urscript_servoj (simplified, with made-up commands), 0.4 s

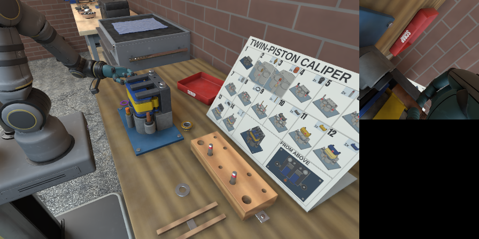R joints 9 4 58 144 -93 89 58, 371 31 135, 25 -97 -5, 97 25 0, 0, tips 17 31 91, 15 48 92, 5 38 53. Torso joints 464. Base. Camera 252 -620 457, 33 72 -62, 90 -44 -3
servoj([0.1522, 0.0650, 1.0056, 2.5099, -1.6151, 1.5540, 1.0038])
rq_move(255)
set_thumb([0.017, 0.031, 0.091])
set_index([0.015, 0.048, 0.092])
set_middle([0.005, 0.038, 0.053])
set_torso([0.464])
set_base([0.000, 0.000, 0.0000])

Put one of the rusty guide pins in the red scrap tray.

servoj([0.2159, -0.1000, 0.9309, 2.3311, -1.4778, 1.2746, 0.8573])
set_thumb([0.019, 0.057, 0.068])
set_index([0.022, 0.021, 0.067])
set_base([0.000, 0.000, 0.0002])
